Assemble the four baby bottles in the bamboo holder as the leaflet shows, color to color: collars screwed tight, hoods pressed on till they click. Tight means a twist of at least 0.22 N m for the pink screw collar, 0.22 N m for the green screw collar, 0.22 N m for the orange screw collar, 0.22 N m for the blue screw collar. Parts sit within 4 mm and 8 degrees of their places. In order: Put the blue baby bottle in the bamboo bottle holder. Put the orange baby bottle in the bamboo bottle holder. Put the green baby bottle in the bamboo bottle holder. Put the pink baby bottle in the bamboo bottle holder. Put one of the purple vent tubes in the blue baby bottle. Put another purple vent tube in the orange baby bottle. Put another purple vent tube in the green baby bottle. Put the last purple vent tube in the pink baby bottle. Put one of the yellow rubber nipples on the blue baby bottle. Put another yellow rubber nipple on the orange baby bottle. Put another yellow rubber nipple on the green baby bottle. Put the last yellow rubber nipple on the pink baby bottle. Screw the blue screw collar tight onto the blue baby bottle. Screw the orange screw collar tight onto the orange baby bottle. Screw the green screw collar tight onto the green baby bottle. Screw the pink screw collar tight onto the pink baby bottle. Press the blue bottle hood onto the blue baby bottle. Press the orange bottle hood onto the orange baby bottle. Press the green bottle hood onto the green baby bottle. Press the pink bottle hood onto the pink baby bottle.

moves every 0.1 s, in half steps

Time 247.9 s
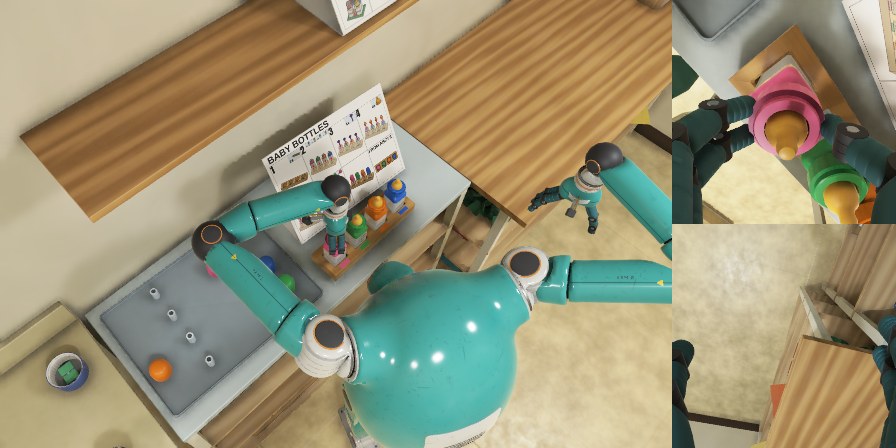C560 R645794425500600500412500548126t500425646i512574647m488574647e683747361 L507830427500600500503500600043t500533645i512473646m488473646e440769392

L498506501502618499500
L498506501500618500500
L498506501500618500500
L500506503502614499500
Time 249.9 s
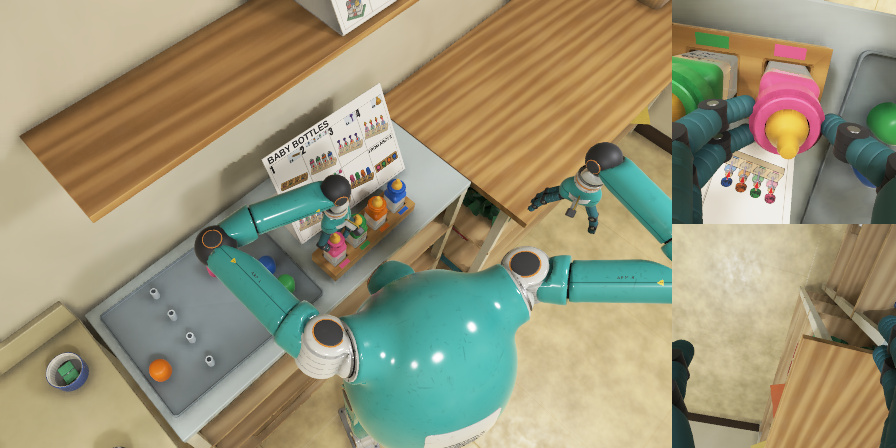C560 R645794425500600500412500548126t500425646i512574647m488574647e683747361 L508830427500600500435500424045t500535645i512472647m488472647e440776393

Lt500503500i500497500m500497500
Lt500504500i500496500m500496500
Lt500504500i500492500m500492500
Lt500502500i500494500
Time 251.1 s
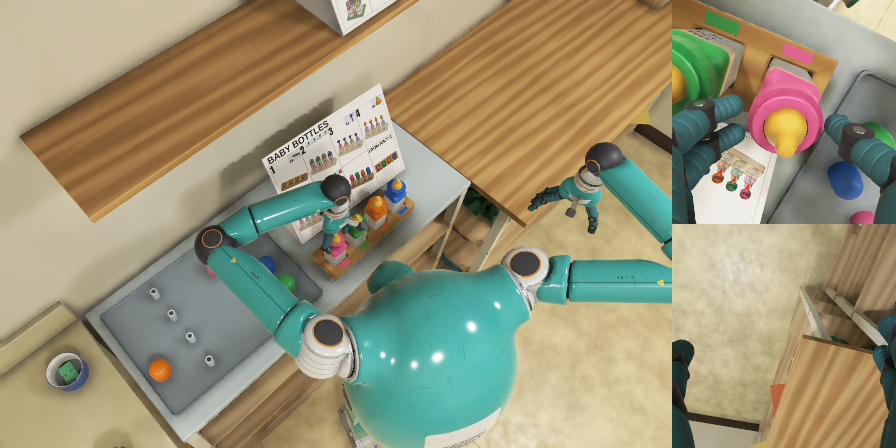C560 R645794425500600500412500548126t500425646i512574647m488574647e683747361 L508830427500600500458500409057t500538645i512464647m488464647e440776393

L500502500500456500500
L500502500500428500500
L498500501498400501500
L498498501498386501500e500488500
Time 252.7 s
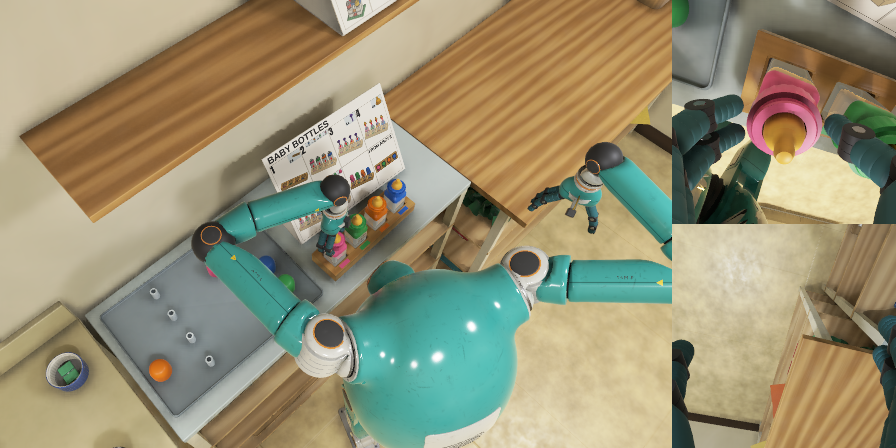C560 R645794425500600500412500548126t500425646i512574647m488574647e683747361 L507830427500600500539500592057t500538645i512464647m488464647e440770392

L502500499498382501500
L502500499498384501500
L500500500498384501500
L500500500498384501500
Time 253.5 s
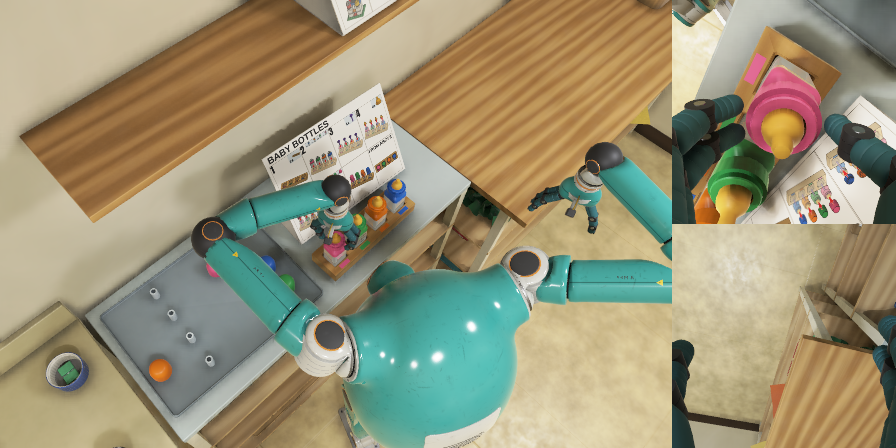C560 R645794425500600500412500548126t500425646i512574647m488574647e683747361 L507830427500600500402500522056t500537645i512464647m488464647e441765392

L500498500500478500500i500505500m500505500
Lt500495500i500505500m500505500
L503500500500500500500t500496500i500505500m500505500
Lt500501500i500501500m500505500
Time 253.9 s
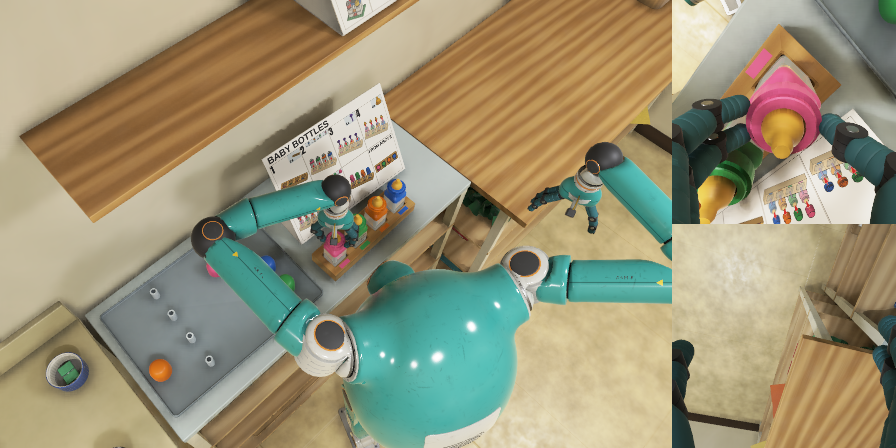C560 R645794425500600500412500548126t500425646i512574647m488574647e683747361 L508830427500600500401500512047t500533645i512469647m488469647e441765392

L500500500t500495499i500504499m500504499
Lt500483496i500511497m500511497
Lt500473492i500519495m500518495
Lt500472491i500520495m500520494
L500500500500508500500t500472490i500522494m500522493
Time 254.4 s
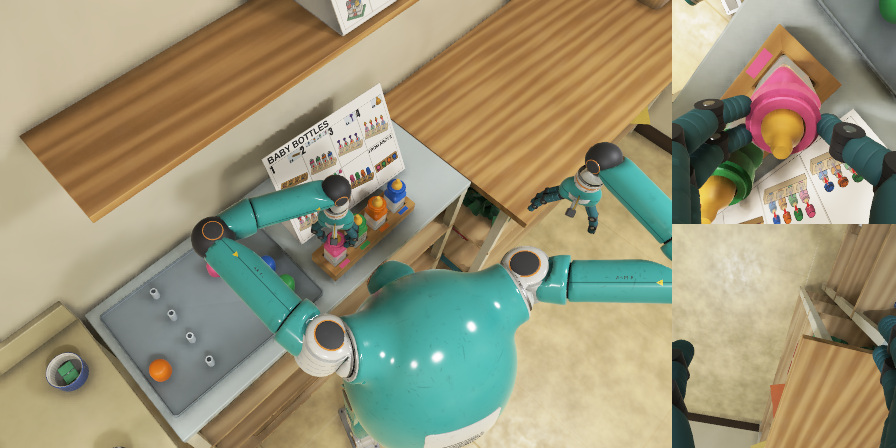C560 R645794425500600500412500548126t500425646i512574647m488574647e683747361 L508830427500600500401500512043t500531645i512470646m488471647e441765392

L500500500500548500500
L500500500502592499500
L499500498502614499500
L499500498502618499500
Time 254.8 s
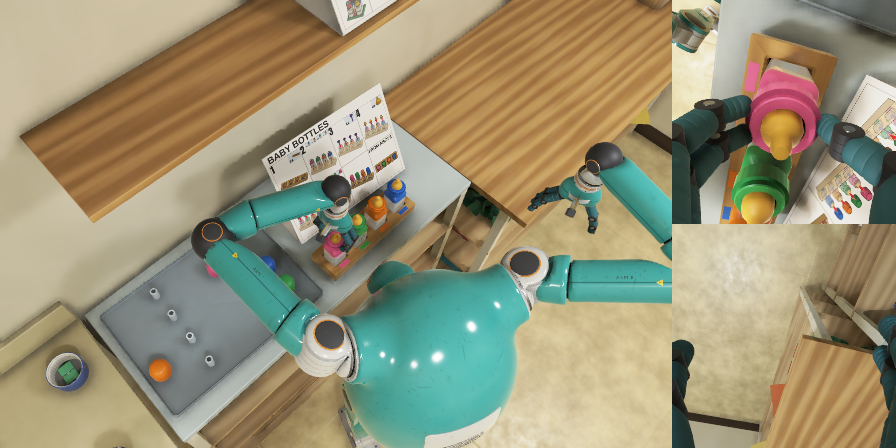C560 R645794425500600500412500548126t500425646i512574647m488574647e683747361 L507830427500600500423500564043t500531645i512470646m488471647e440767392

L500500500502618499500
L498502501502616499500e500504500
L497502500500616500500
L497500500500616500500
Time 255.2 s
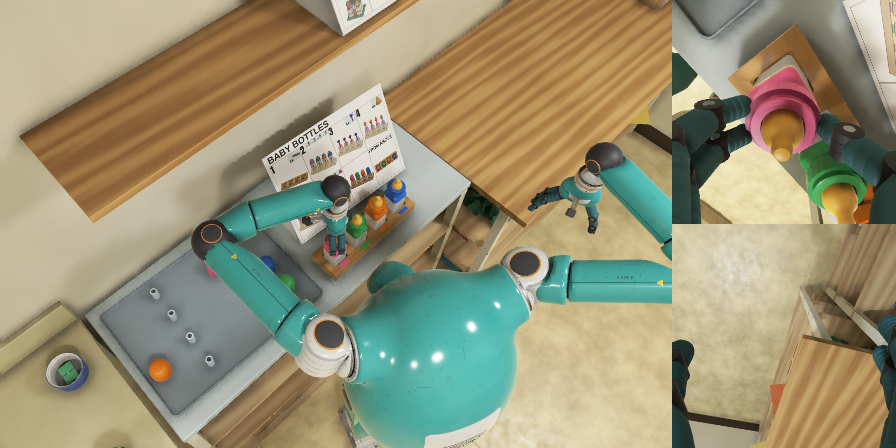C560 R645794425500600500412500548126t500425646i512574647m488574647e683747361 L507830427500600500501500600043t500531645i512470646m488471647e440769392

L498502501502618499500
L498502501502618499500
L500502500502616499500
L500502500502618499500e500504500
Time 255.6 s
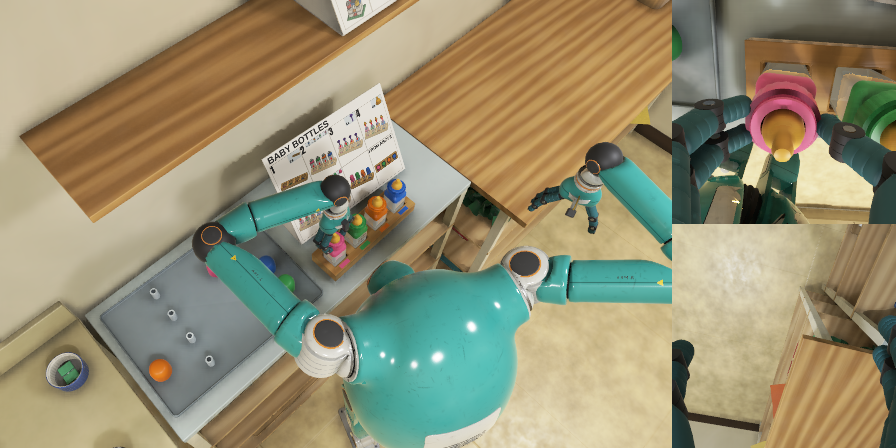C560 R645794425500600500412500548126t500425646i512574647m488574647e683747361 L507830427500600500578500563043t500531645i512470646m488471646e440772393

L500502503502618499500
L500502503502616499500
L500502500502616499500
L500502500502618499500
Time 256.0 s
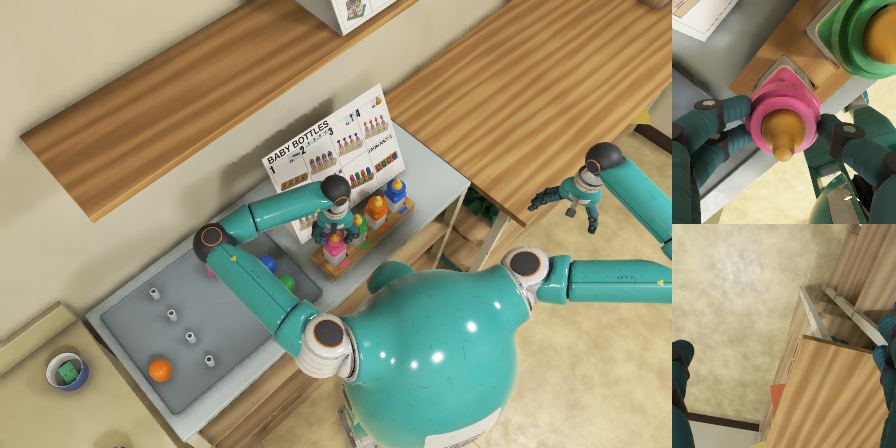C560 R645794425500600500412500548126t500425646i512574647m488574647e683747361 L507830427500600501598500479043t500531645i512470646m488471646e440773393

L500502500499616498500e501504502
L501502502499616498500
L501502502502616499500
L500502500502616499500
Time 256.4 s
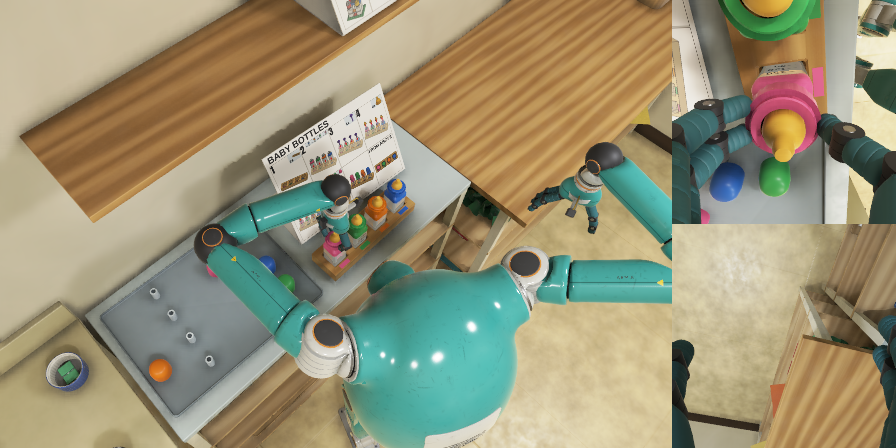C560 R645794425500600500412500548126t500425646i512574647m488574647e683747361 L507830427500600500555500417043t500531645i512470646m488471646e440774393

L502502499502616499500
L502502499500616497500e500502500
L500502500500616497500
L500502500500608500500
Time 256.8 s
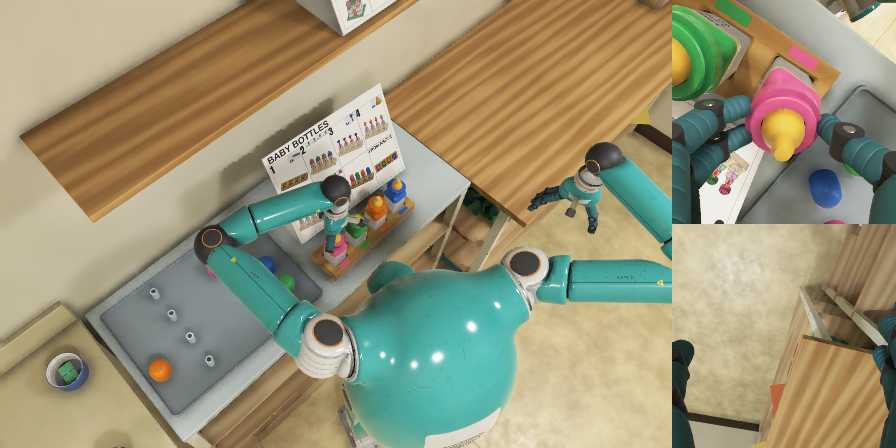C560 R645794425500600500412500548126t500425646i512574647m488574647e683747361 L508830427500600500461500408043t500531645i512470646m488471646e440775393

L500502500500570500500
L500500500500526500500
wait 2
Lt500486497i500511498m500511498
Lt500499500i500501500m500501500
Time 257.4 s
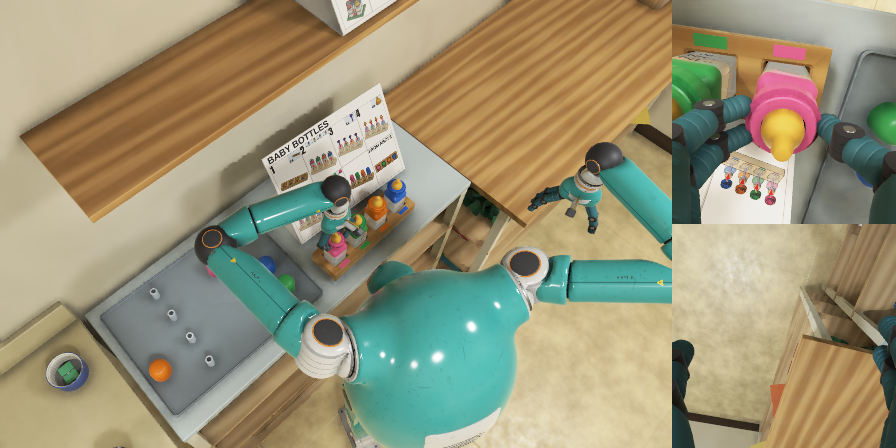C560 R645794425500600500412500548126t500425646i512574647m488574647e683747361 L508830427500600500435500424044t500531645i512470646m488471647e440776393

Lt500501500i500499500m500499500
Lt500502500i500497500m500497500
Lt500503500i500496500m500496500
Lt500504500i500495500m500494500
Lt500504500
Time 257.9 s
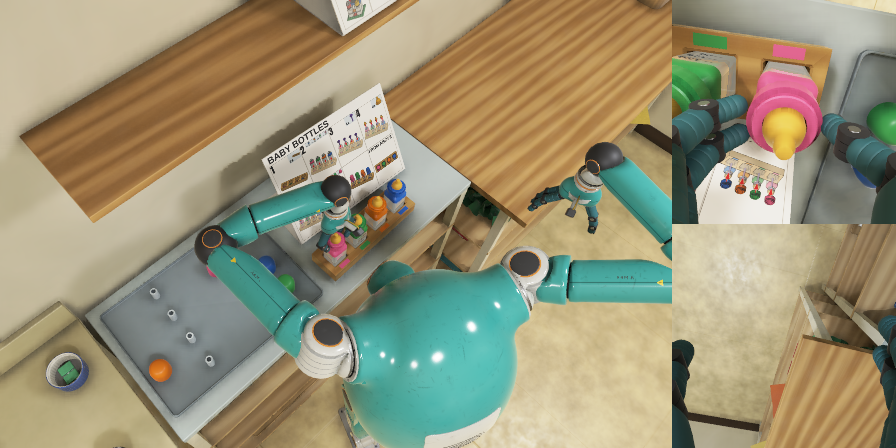C560 R645794425500600500412500548126t500425646i512574647m488574647e683747361 L508831427500600500435500424052t500535645i512466647m488466647e440776393

Lm500497500
Lt500501500i500499500
hold
L500500500500474500500
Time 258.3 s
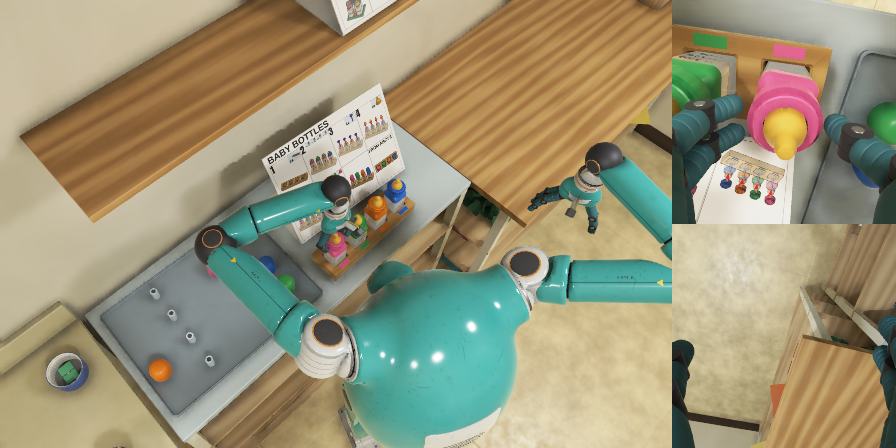C560 R645794425500600500412500548126t500425646i512574647m488574647e683747361 L508831427500600500437500422057t500538645i512464647m488464647e440776393

L500500500500428500500
L498500501498398501500
L498500501498390501500
L500500500498388501500
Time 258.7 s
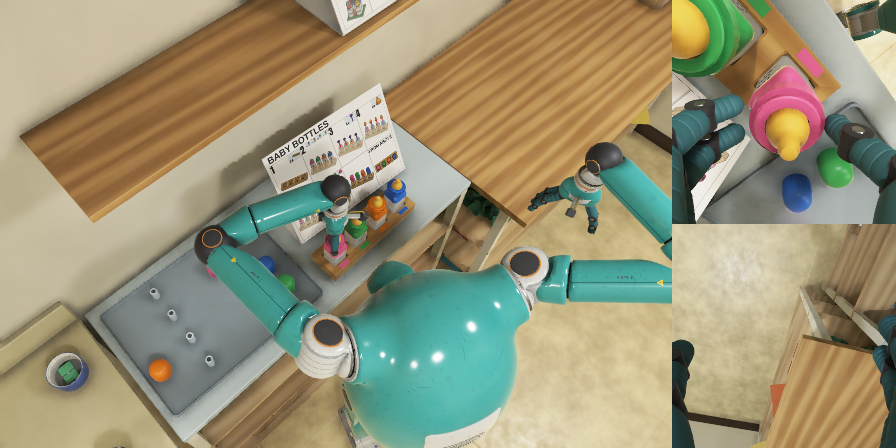C560 R645794425500600500412500548126t500425646i512574647m488574647e683747361 L507830427500600500507500400057t500538645i512464647m488464647e440776393

L500500500498386501500e500488500
L498500501498386501500
L498500501498386501500
L500500500500386503500
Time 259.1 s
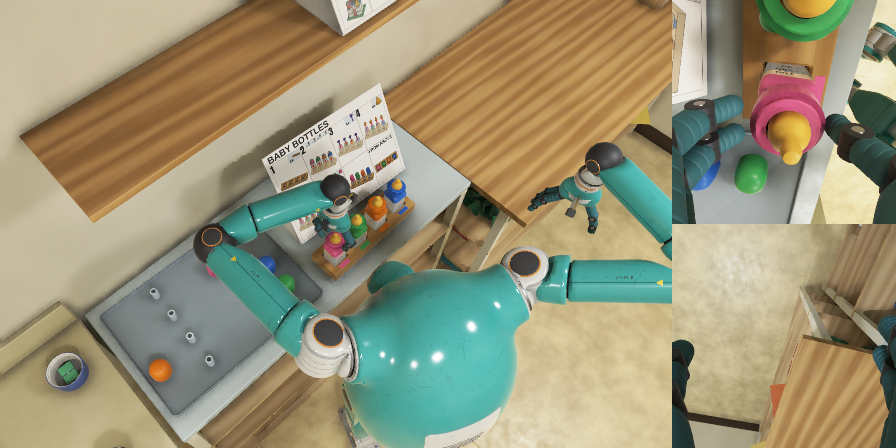C560 R645794425500600500412500548126t500425646i512574647m488574647e683747361 L507831427500600500580500441057t500538645i512464647m488464647e440774393

L499500498500386503500
L499500498500386500500
L499500498500386500500
L500500500498386501500e502488499
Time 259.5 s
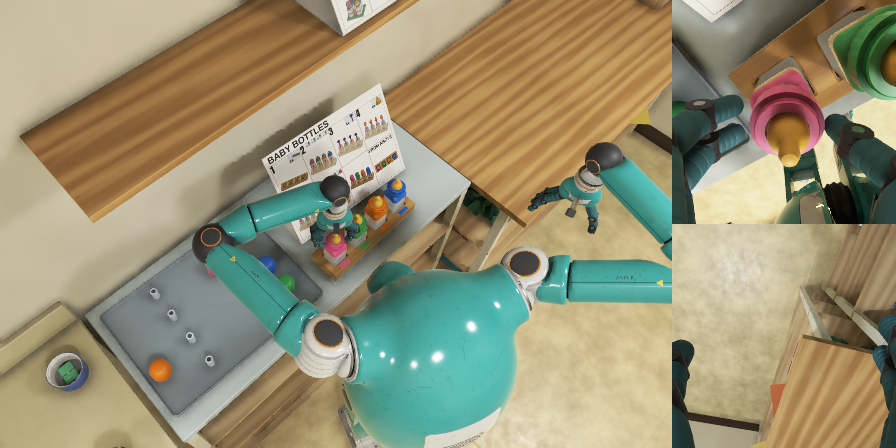C560 R645794425500600500412500548126t500425646i512574647m488574647e683747361 L507831427500600500597500523057t500538645i512464647m488464647e440773393

L502500499498388501500
L502500499498386501500
L500502500498386501500
L500500500498386501500
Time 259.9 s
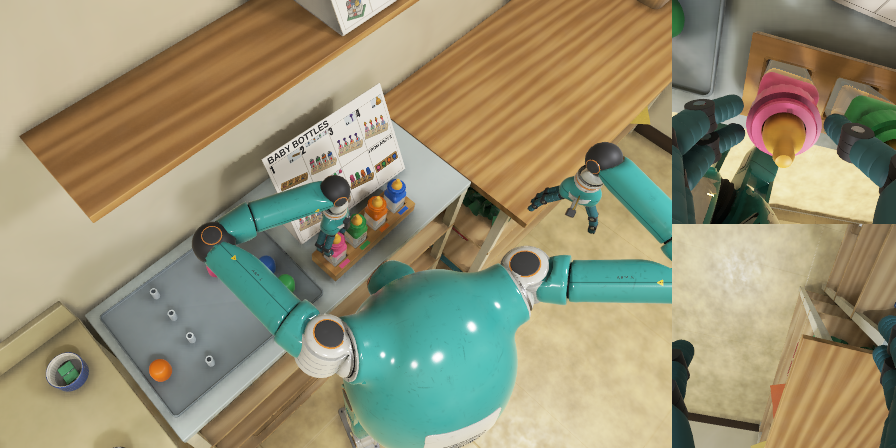C560 R645794425500600500412500548126t500425646i512574647m488574647e683747361 L507831427500600500556500583057t500538645i512464647m488464647e440771392

L500500500498386501500
L500500500498414501500t500495500i500505500m500505500
L500500500500458500500e500490500
Lt500495500i500505500m500505500
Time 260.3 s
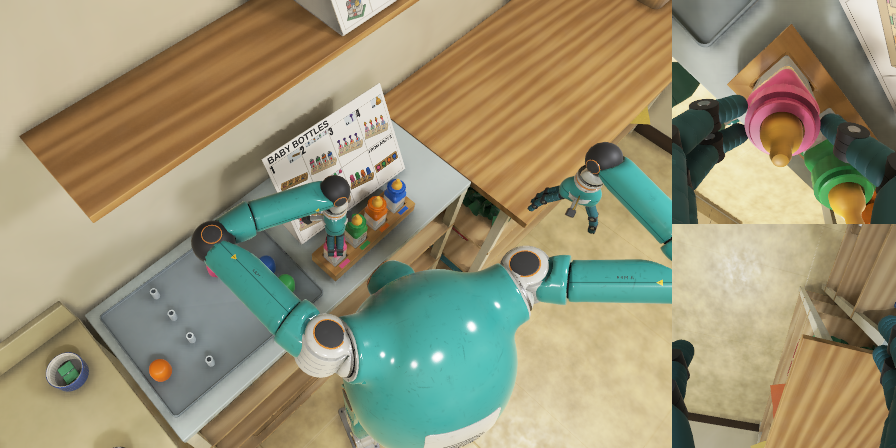C560 R645794425500600500412500548126t500425646i512574647m488574647e683747361 L507831427500600500497500600049t500534645i512467647m488467647e440770392

L500500500500498500500t500495500i500505500m500505500
Lt500501500i500505500m500501500
Lt500496499i500503499m500504499
Lt500485496i500510497m500511497
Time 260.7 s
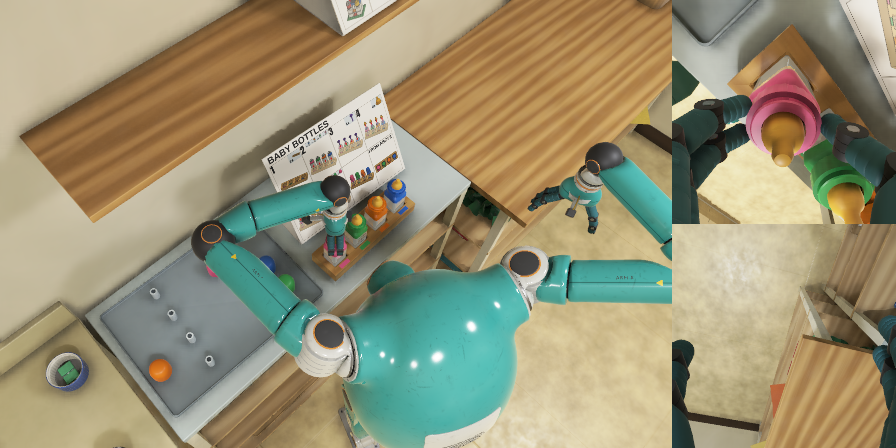C560 R645794425500600500412500548126t500425646i512574647m488574647e683747361 L507831427500600500497500600048t500534645i512470647m488469647e440769392

Lt500474492i500517495m500518495
L500500500500526500500t500472491i500520495m500521495
L500500500500572500500i500520495m500521495
L500500500502604499500t500473491m500522494
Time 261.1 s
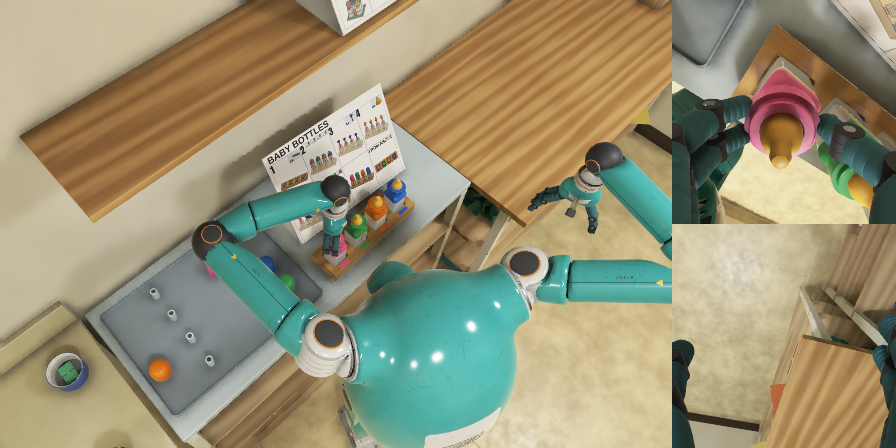C560 R645794425500600500412500548126t500425646i512574647m488574647e683747361 L507831427500600500532500595044t500531645i512471646m488470646e440770393

L500500500502612499500i500520494
L500502500502612499500
L500502500502612499500e500504500
L498502501502614499500
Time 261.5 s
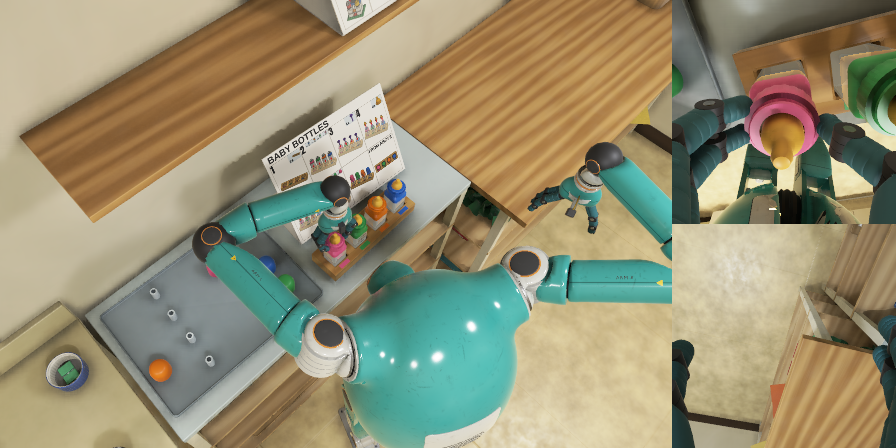C560 R645794425500600500412500548126t500425646i512574647m488574647e683747361 L507831427500600500588500547044t500531645i512471646m488470646e440772393

L498502501502612499500
L500502500502614499500
L500502500500614500500
L500502500500614500500e501502502
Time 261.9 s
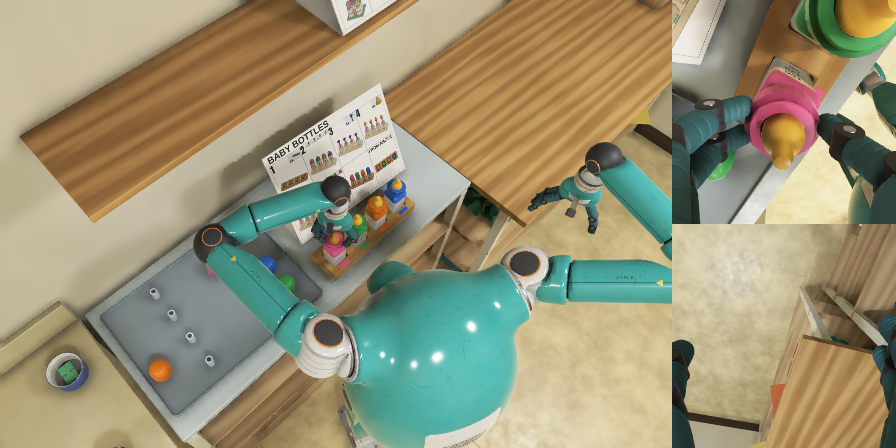C560 R645794425500600500412500548126t500425646i512574647m488574647e683747361 L507831427500600500589500454044t500531645i512471646m488470646e440774393

L498504501502612499500
L498504501502594499500
L498504501500562500500
L498504501500540500500
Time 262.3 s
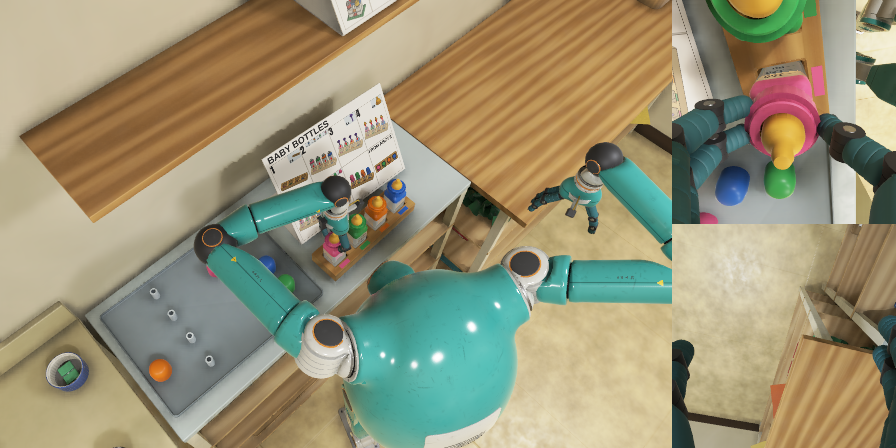C560 R645794425500600500412500548126t500425646i512574647m488574647e683747361 L507831427500600500548500412043t500531645i512471646m488470646e440775393

L498504501500532500500
L498504501500532500500
L498504501500532500500
L500504500500530500500
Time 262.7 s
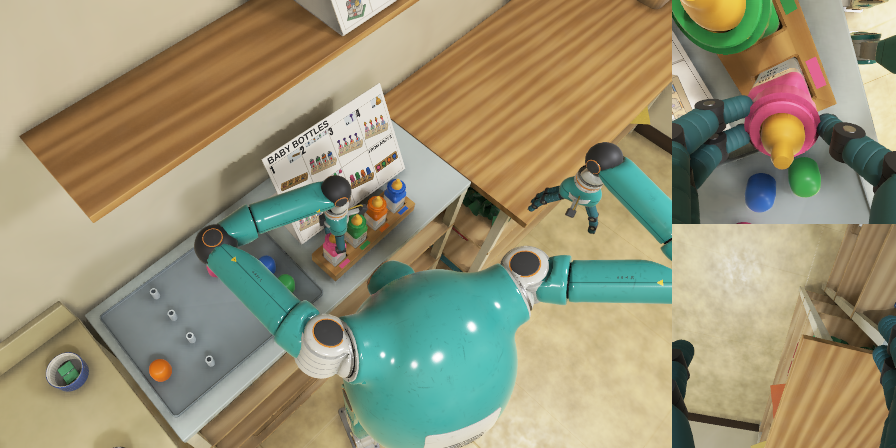C560 R645794425500600500412500548126t500425646i512574647m488574647e683747361 L508831427500600500525500403044t500531645i512471646m488470646e440775393

L500506500500530500500
L498506501500530500500
L498504501500528500500
L498504501500526500500
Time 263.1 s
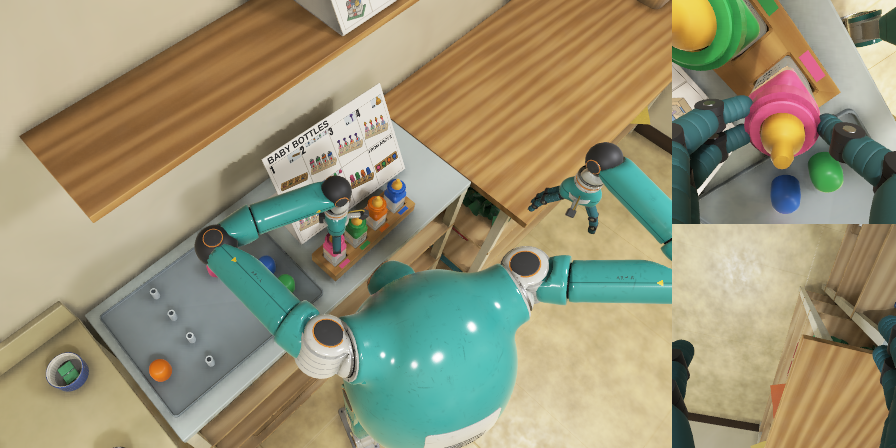C560 R645794425500600500412500548126t500425646i512574647m488574647e683747361 L508831427499600500504500400044t500531645i512471646m488470646e440776393

L498504501502528499500
L500504500500524500500
L500504500500516500500
L500500500500500500500
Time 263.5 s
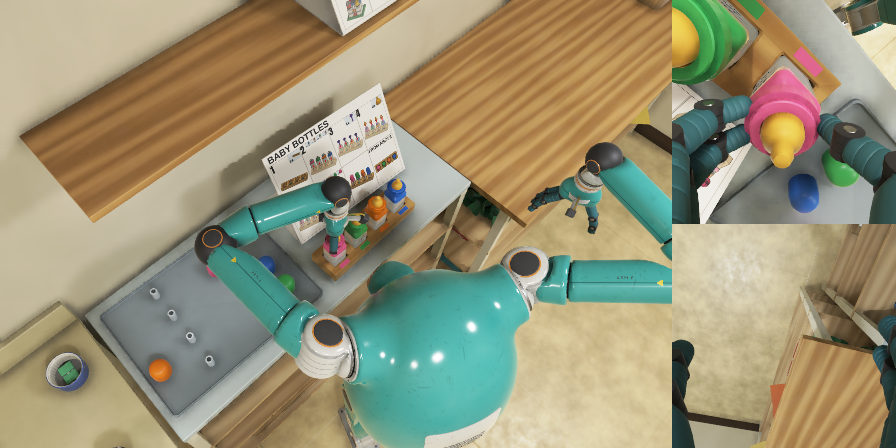C560 R645794425500600500412500548126t500425646i512574647m488574647e683747361 L508831427500600500490500400044t500531645i512470646m488470646e440776393

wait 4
Lt500475492i500518495m500519495
Lt500489497i500508498m500509498
L498498501t500501500i500499500m500499500
Lt500502500i500498500m500498500
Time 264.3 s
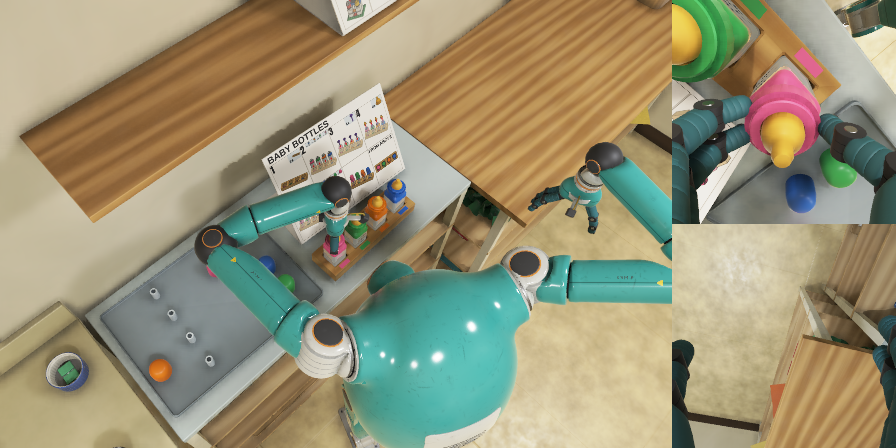C560 R645794425500600500412500548126t500425646i512574647m488574647e683747361 L508831427500600500493500400046t500532645i512470646m488469646e440776393

Lt500502500i500497500m500497500
Lt500503500i500497500m500496500
Lt500503500i500497500
hold
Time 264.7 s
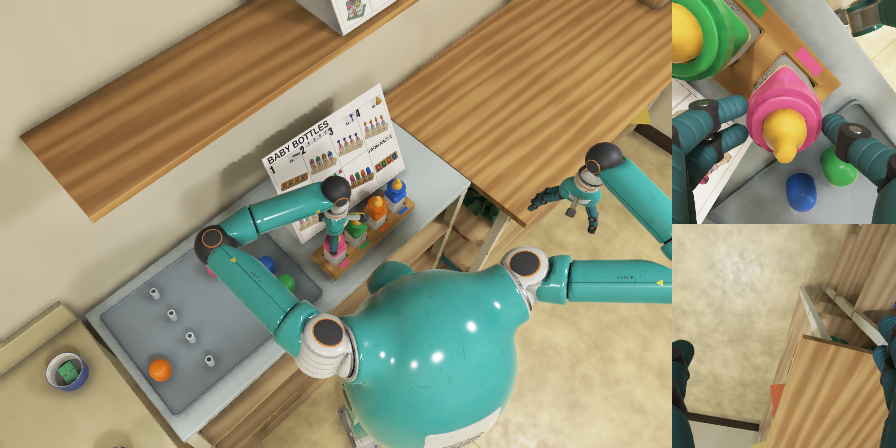C560 R645794425500600500412500548126t500425646i512574647m488574647e683747361 L507831427500600500492500400053t500536645i512466646m488466646e440776393

hold
Li500498500m500499500
Lm500499500
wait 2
L500482500
L500460500
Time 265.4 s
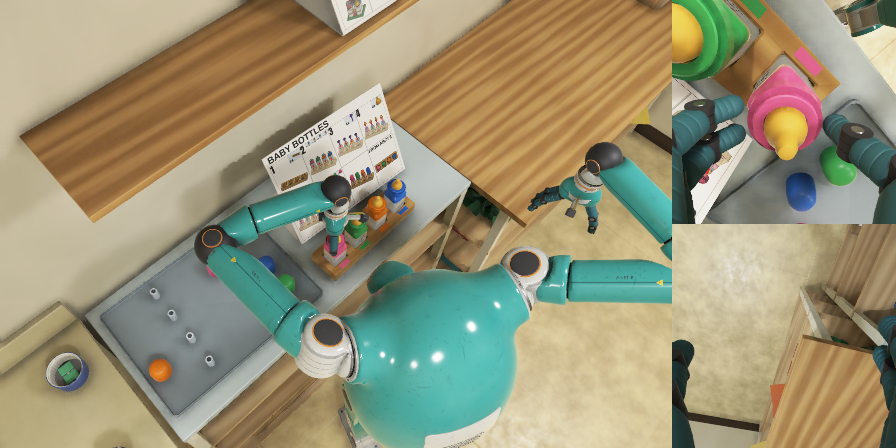C560 R645794425500600500412500548126t500425646i512574647m488574647e683747361 L507829427500600500492500400055t500537645i512464646m488464646e440775393

L500434500
L494418499500498500500t500502500i500498500m500498500
L475432497500494500500
L448460492499490498500
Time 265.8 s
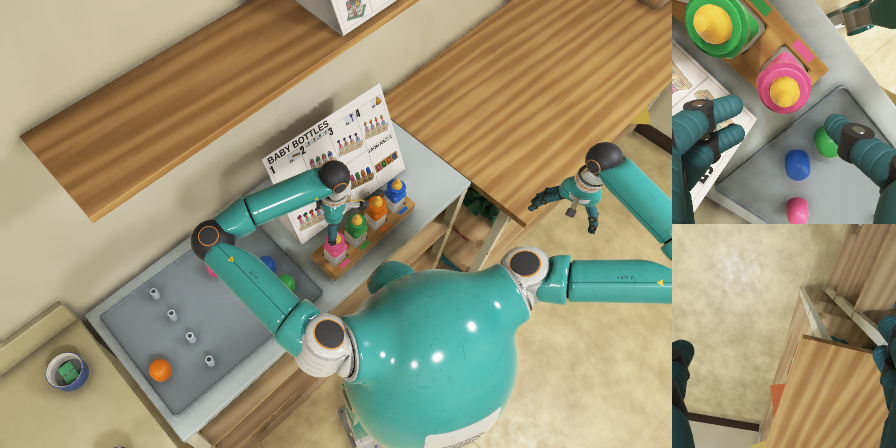C560 R645794425500600500412500548126t500425646i512574647m488574647e683747361 L506816427499600501494501400057t500538645i512463646m488464646e439767391

L417484489499486498500
L394504484500482500500
L394532484498482501500e449508416
L405558486498484501500
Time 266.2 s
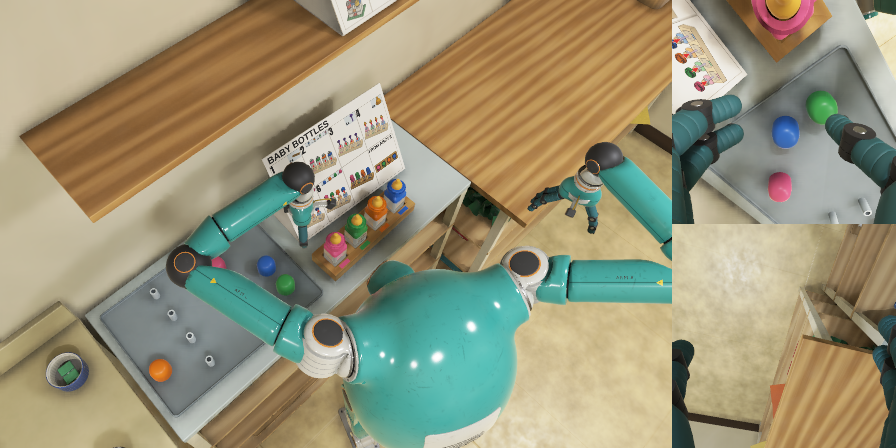C560 R645794425500600500412500548126t500425646i512574647m488574647e683747361 L485815424500600500507500400059t500539645i512462646m488463646e428767375

L412580488500484503500
L417590489501484502500
L425590488500486500500
L437578491500488500500
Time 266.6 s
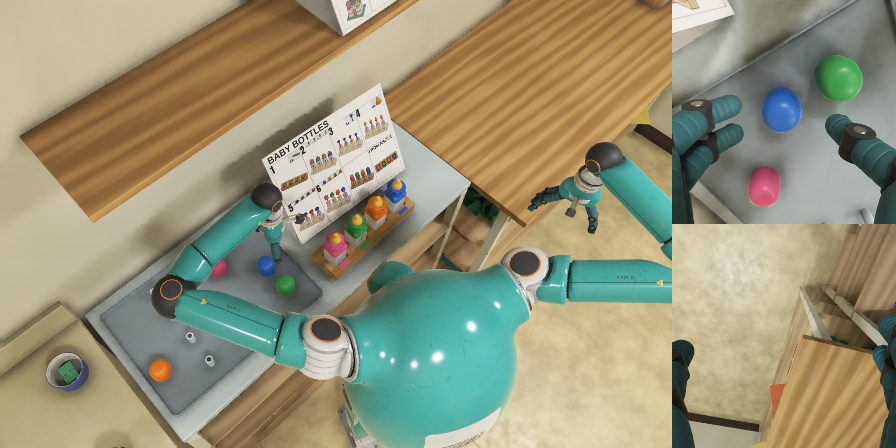C560 R645794425500600500412500548126t500425646i512574647m488574647e683747361 L467834422501600500518500402059t500539645i512462646m488463646e422774361

L458560495501492502500
L476540496501496502500
L490520497
hold
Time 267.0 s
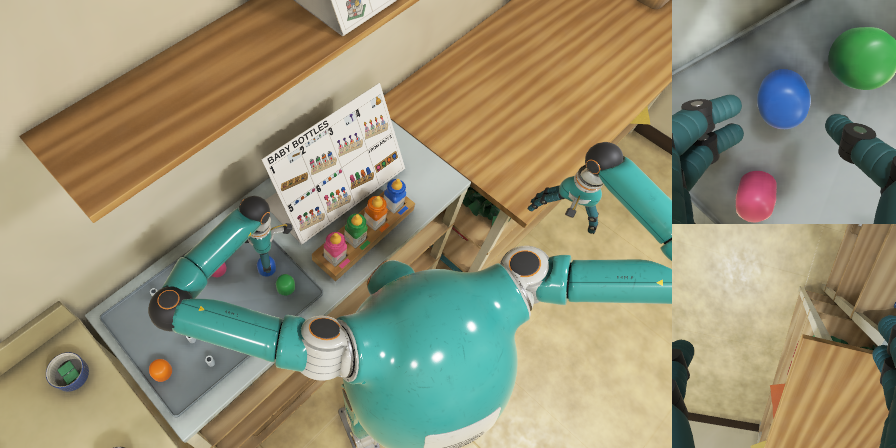C560 R645794425500600500412500548126t500425646i512574647m488574647e683747361 L460843421501600500522500402059t500539645i512462646m488463646e421778357

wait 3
L501498502
hold
L500498500
hold
hold
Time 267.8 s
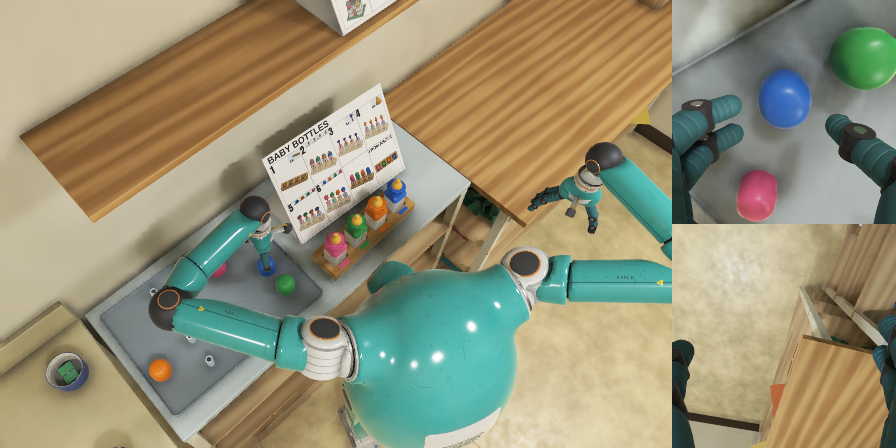C560 R645794425500600500412500548126t500425646i512574647m488574647e683747361 L460843421500600500522500402059t500539645i512462646m488463646e421777357

hold
L500518500
L500536500
L499548498
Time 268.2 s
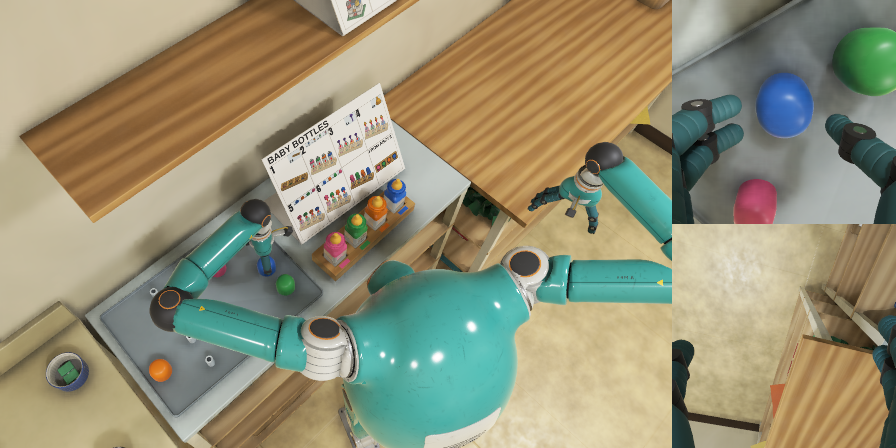C560 R645794425500600500412500548126t500425646i512574647m488574647e683747361 L460848421500600500522500402059t500539645i512462646m488463646e421779358

L497550500
L499540498
L499526498e501506504
L499512498
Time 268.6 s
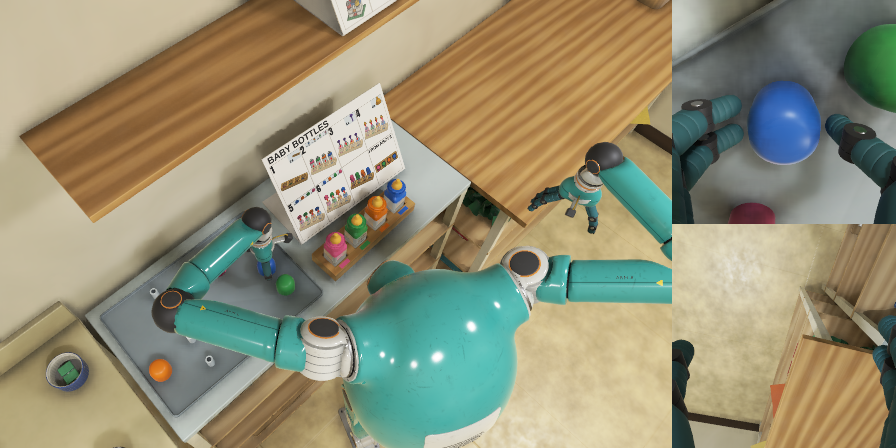C560 R645794425500600500412500548126t500425646i512574647m488574647e683747361 L460856421501600500522500402059t500539645i512462646m488463646e421783358

hold
hold
hold
L500502500498498501500t500495500i500505500m500505500
hold
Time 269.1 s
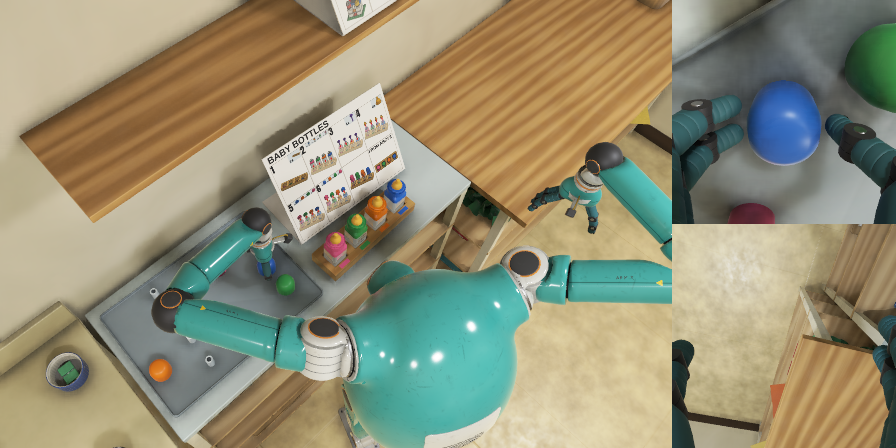C560 R645794425500600500412500548126t500425646i512574647m488574647e683747361 L460856421500600500522500402059t500539645i512462646m488463646e421783358

L501500502500500500500
Lt500495500i500504500m500505500
Li500504500
Lt500496500i500504500m500504500
Lt500501500i500504500m500499500
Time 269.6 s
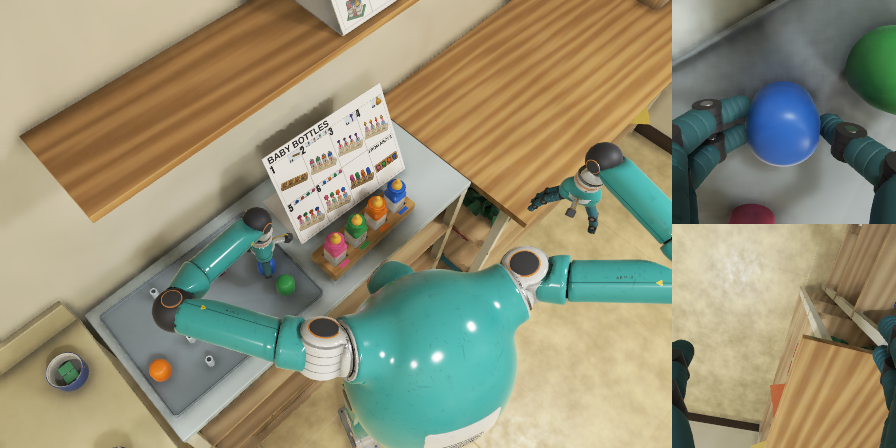C560 R645794425500600500412500548126t500425646i512574647m488574647e683747361 L460856421500600500522500403046t500533645i512470646m488468646e421783359

Lt500499500i500499500m500501500
Lt500488498i500507499m500509499
Lt500476493i500516496m500518496
Lt500469488i500523493m500524493
Lt500471489
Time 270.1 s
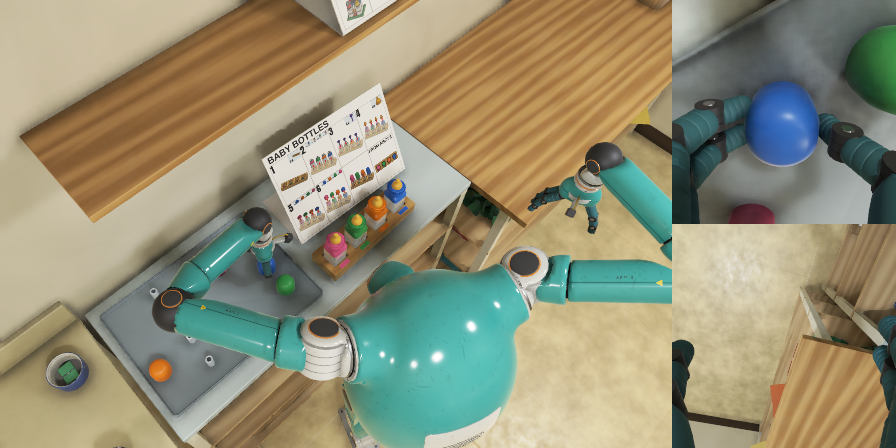C560 R645794425500600500412500548126t500425646i512574647m488574647e683747361 L460856421500600500522500403042t500529645i512471646m488469646e421783359

Lt500471489i500524493m500525493
Lm500526492
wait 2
L500480500
L500458500
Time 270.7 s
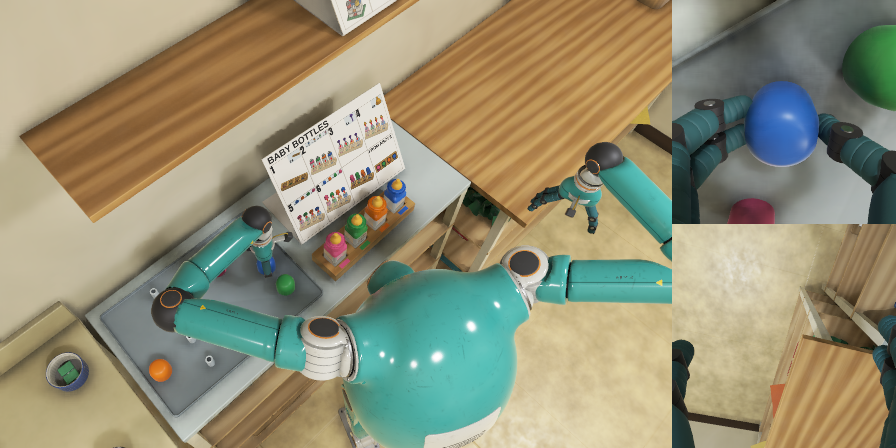C560 R645794425500600500412500548126t500425646i512574647m488574647e683747361 L460853421500600500522500403042t500529645i512471646m488469646e421782358

L507432505
L517412509500498500500
L541406523499492498500
L565412538499488498500
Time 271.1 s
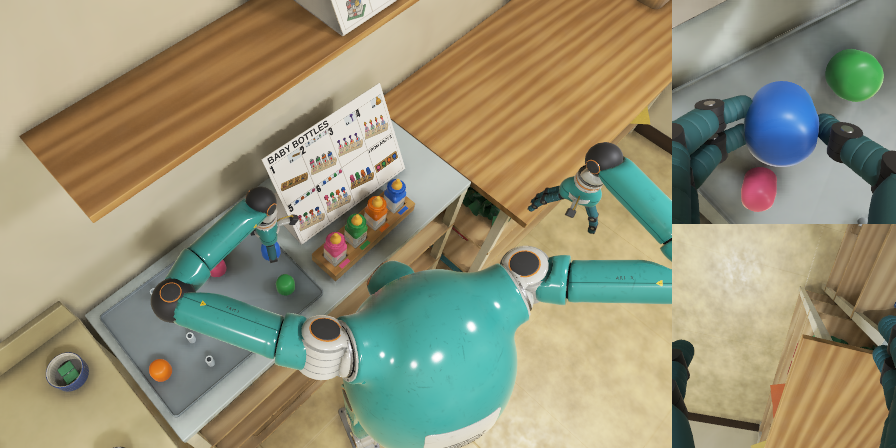C560 R645794425500600500412500548126t500425646i512574647m488574647e683747361 L466834425500600500526500404042t500529645i512471646m488470646e422776361

L580414547499486498500
L587416549500486500500e542468586
L591418551500486500500e552462589
L591426551499484498500
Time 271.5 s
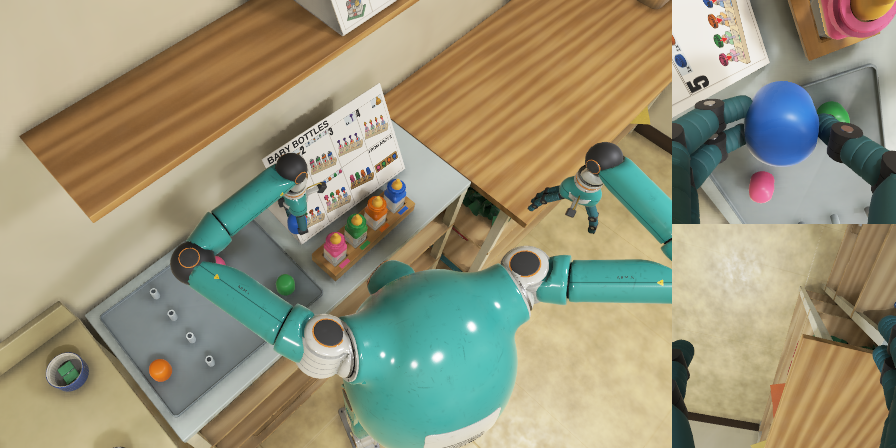C560 R645794425500600500412500548126t500425646i512574647m488574647e683747361 L485816435500600500537500407042t500529645i512471646m488470646e431769380

L600448556499482498500
L608468563500482500500
L611488563500482500500
L612496562500482500500
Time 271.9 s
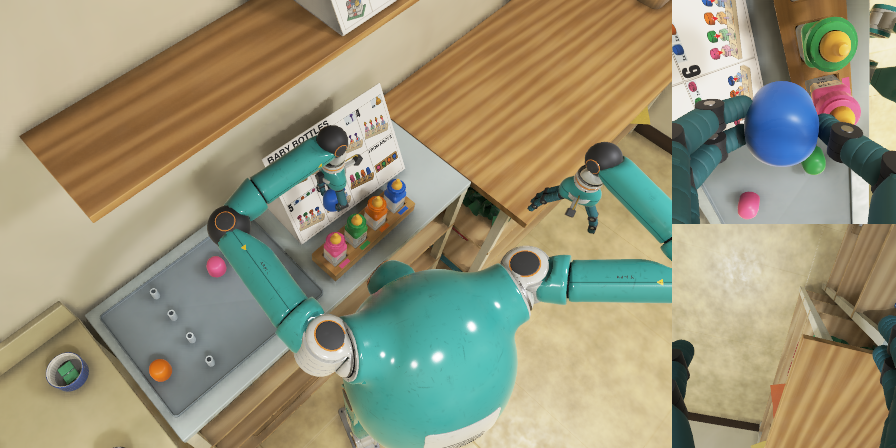C560 R645794425500600500412501548126t500425646i512574647m488574647e683747362 L509810448500600499550499413042t500529645i512471646m488470646e448765400

L615498562500482500500
L612500562500480500500
L613502563502480499500
L611502563502482499500
